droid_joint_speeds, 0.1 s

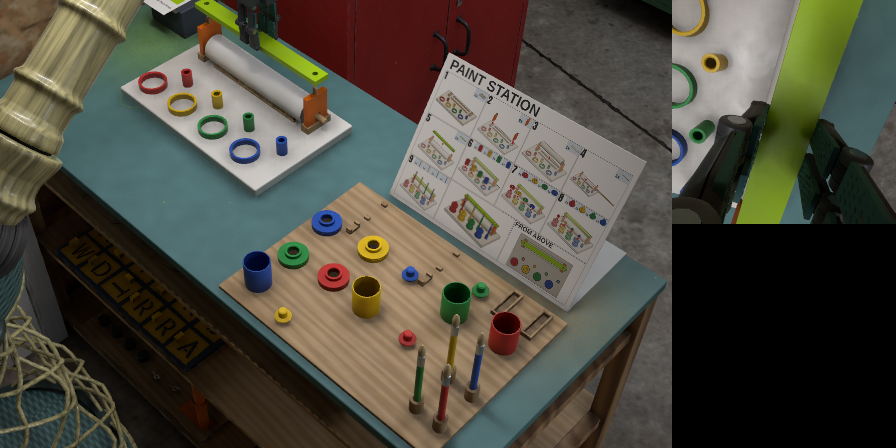R joints 128 -8 28 79 -22 -53 -56, 818 108 174, -1 0 -100, 100 7 -1, 36. Torso joints 618. Base. Camera -153 -1259 1407, 44 51 -73, 76 -65 0

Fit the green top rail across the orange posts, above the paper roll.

[-0.04, -0.03, -0.01, -0.03, 0.00, 0.01, 0.01, 1.00, 0.001, 0.000, 0.000, 0.00]
